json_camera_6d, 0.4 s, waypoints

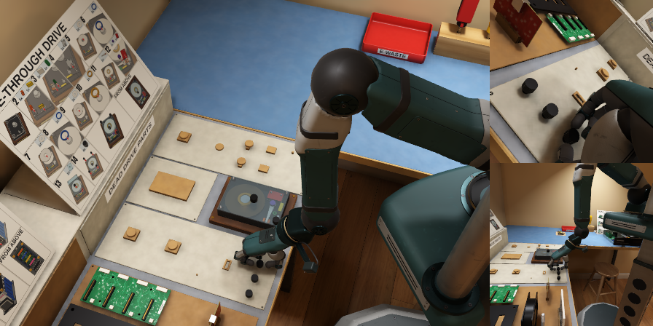R 34 230 1275, 0 62 78, -99 -10 8, 13, tips 17 27 107, 17 67 108, 6 44 74. Base. Camera 1145, 0 -62 -79
{"arm": {"position": [0.034, 0.230, 1.275], "rotation": [-0.132, 0.778, -0.615, -0.991, -0.104, 0.082], "gripper": 0.013, "thumb": [0.017, 0.027, 0.107], "index": [0.017, 0.067, 0.108], "middle": [0.006, 0.044, 0.074]}, "base": [0.000, 0.000, 0.000]}

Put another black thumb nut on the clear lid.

{"arm": {"position": [0.034, 0.230, 1.275], "rotation": [-0.133, 0.778, -0.613, -0.991, -0.104, 0.083], "gripper": 0.005, "thumb": [0.018, 0.031, 0.107], "index": [0.018, 0.058, 0.108], "middle": [0.006, 0.044, 0.074]}, "base": [0.000, 0.000, 0.000]}
